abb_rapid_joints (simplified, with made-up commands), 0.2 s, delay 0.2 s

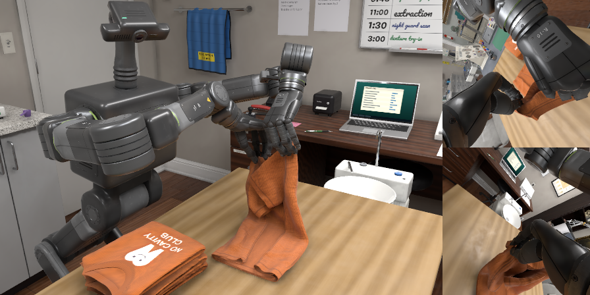R joints 108 18 -86 117 71 -55 27, 385 121 153, 28 10 -96, 20 97 15, 0, tips 14 38 124, 21 53 126, 3 52 127, -13 47 122, -28 48 109. L joints 107 34 -75 92 109 -81 -45, 491 74 208, 27 10 -96, 20 97 15, 0, tips 16 -41 124, 22 -52 126, 5 -50 125, -13 -47 122, -28 -49 110. Torso joints 222. Base. Camera 882 -752 543, -54 77 -34, 82 57 -2
T_ROB_R: MoveAbsJ [107.7,17.9,-85.7,116.5,70.7,-55.1,26.8], v10, fine, tool0;
T_ROB_R: g_MoveTo 0.0;
T_ROB_R: Set_thumb [14.0,38.1,124.3];
T_ROB_R: Set_index [21.2,53.2,126.5];
T_ROB_R: Set_middle [2.9,51.8,126.6];
T_ROB_R: Set_ring [-12.8,47.2,121.8];
T_ROB_R: Set_little [-28.0,48.4,109.1];
T_ROB_L: MoveAbsJ [107.1,33.9,-74.9,92.3,109.4,-80.8,-45.0], v10, fine, tool0;
T_ROB_L: g_MoveTo 0.0;
T_ROB_L: Set_thumb [15.5,-40.7,124.5];
T_ROB_L: Set_index [21.6,-52.0,126.2];
T_ROB_L: Set_middle [5.2,-50.0,125.1];
T_ROB_L: Set_ring [-12.8,-46.8,121.7];
T_ROB_L: Set_little [-28.1,-49.2,109.5];
Set_torso [222.4];
Set_base [0.0,0.0,0.0];

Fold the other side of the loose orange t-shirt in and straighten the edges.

T_ROB_R: MoveAbsJ [107.7,17.2,-85.8,115.6,70.3,-55.2,26.8], v20, fine, tool0;
T_ROB_R: Set_thumb [19.7,74.4,104.9];
T_ROB_R: Set_index [19.1,30.4,115.7];
T_ROB_R: Set_middle [5.0,38.6,119.5];
T_ROB_R: Set_little [-27.9,48.4,109.1];
T_ROB_L: MoveAbsJ [106.8,34.6,-74.5,91.8,109.6,-81.2,-46.2], v20, fine, tool0;
T_ROB_L: Set_thumb [19.9,-76.9,104.5];
T_ROB_L: Set_index [18.6,-28.8,115.0];
T_ROB_L: Set_middle [5.0,-40.3,119.8];
T_ROB_L: Set_little [-27.9,-49.9,109.5];
